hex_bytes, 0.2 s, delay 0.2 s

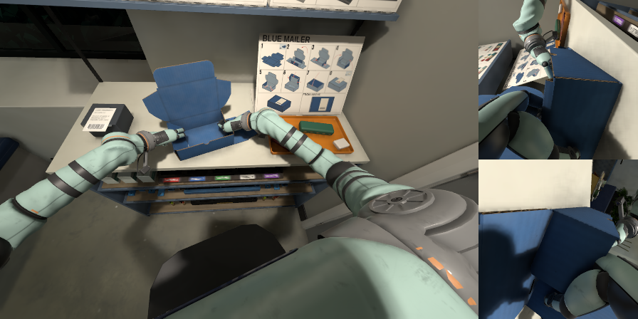R -35 497 473, -41 48 78, -86 8 -50, 0, tips 13 34 104, 18 44 106, 5 43 105. L -212 488 379, -4 78 63, -89 26 -38, 34, tips 13 -18 105, 18 -67 105, 4 -61 105. Base. Camera 530, 5 86 51, 100 -6 0

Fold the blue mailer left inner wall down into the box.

800800800800800800FFF8008008008008008008008008007F581A80E7A77CE839FFF80F75D7B57F98777DF8008477EB800800800
